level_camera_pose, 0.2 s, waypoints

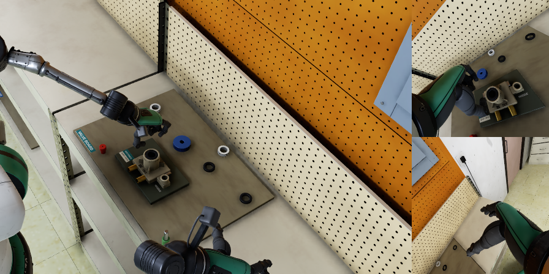R 135 827 471, 29 56 78, 82 28 -51, 96, tips 15 -12 123, 21 106 124, 4 106 125, -13 107 122, -28 104 102. L -66 1118 976, 2 100 -2, -77 1 -63, 29, tips 16 -16 107, 16 -78 107, 7 -43 74, -9 -40 66, -21 -39 59. Base. Camera 1261, 6 74 67, 100 -8 0
R534707368529556578582528449096t500500500i500500500m500500500r500500500l500500500 L483780494502600498423501437029t500500500i500500500m500500500r500500500l500500500 B500500500

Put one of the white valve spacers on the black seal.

R534707368529556578581528449096 L485778499509600497427505432029i500501500m500501499r500500499
